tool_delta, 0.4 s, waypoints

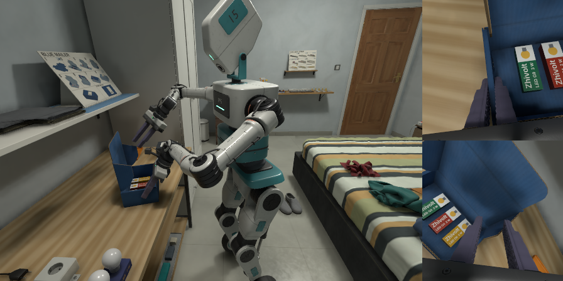R -390 385 963, -66 71 -25, -67 -42 61, 37. L -322 564 769, -56 82 -13, -23 0 97, 9. Base. Camera 616, -1 37 93, 100 3 0

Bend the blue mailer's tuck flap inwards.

R536501487495498465516 L500500501500500500491 B500500500
